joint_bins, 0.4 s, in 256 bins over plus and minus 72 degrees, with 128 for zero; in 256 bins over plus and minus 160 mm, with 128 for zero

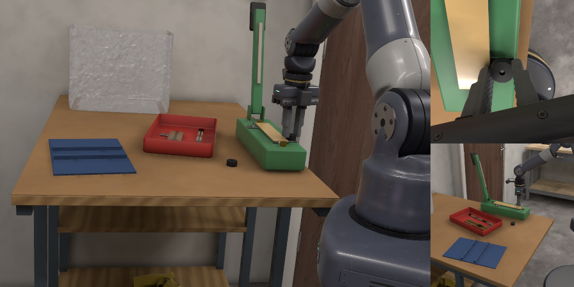R joints 56 42 81 0 56 167, 333 -403 83, 0 -1 -100, -68 -74 1, 25. Torso joints 471. Base. Camera 93 932 402, 30 -92 -26, -94 -33 8

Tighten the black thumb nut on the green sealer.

128 128 128 128 128 128 92 128 128 128 128
